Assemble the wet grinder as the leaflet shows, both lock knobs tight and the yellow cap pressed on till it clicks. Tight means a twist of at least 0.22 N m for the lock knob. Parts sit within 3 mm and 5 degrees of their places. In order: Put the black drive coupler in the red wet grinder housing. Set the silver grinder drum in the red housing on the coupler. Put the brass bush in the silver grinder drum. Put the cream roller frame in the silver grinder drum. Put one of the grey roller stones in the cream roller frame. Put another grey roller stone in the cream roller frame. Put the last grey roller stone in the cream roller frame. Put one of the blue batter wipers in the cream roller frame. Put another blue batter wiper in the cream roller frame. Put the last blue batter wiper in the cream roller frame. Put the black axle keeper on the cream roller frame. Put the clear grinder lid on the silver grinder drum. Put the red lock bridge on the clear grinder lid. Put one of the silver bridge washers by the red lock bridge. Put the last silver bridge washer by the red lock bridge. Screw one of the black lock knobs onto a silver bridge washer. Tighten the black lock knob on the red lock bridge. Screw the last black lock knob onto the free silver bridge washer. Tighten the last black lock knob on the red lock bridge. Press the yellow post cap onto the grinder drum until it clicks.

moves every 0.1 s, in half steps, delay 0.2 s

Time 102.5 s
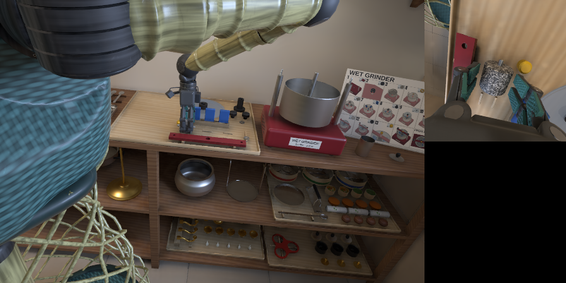C533 R490635492505600494505506600067e560511428

R500500500500500500490
R500500500500500500490
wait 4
R500484500
R504464502
R514436503
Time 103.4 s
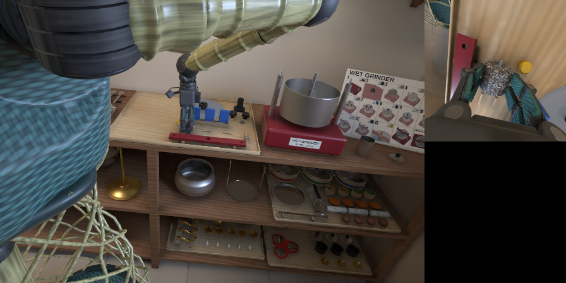C533 R490635492505600493505506600055e560511428

R529416501
R548412501503502499500
R565418503e535454442
R578424505502502501500
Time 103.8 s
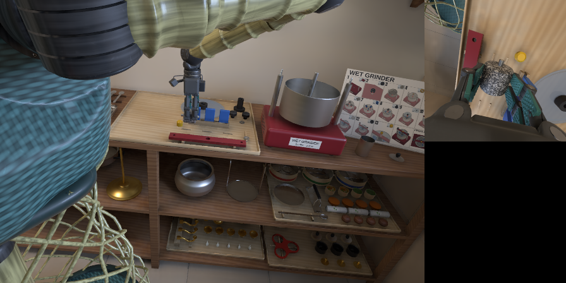C533 R494621492505600494505506600055e563503423

R581428506502502501500
R582430505503502499500
R581430504
R581430504503500499500
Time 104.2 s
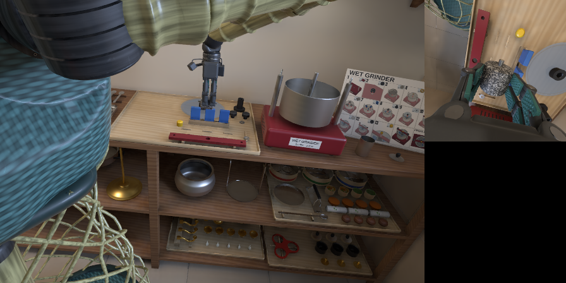C533 R512604493504600496506504600055e570493410

R582430505503502499500
R583430503503502499500
R582428505503502499500
R580430506503502499500
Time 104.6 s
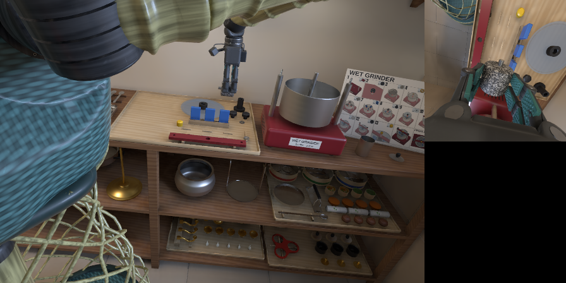C533 R530589493505600498508501600055e575486397

R580430506
R581430504503500499500
R582430505
R582432505503502499500
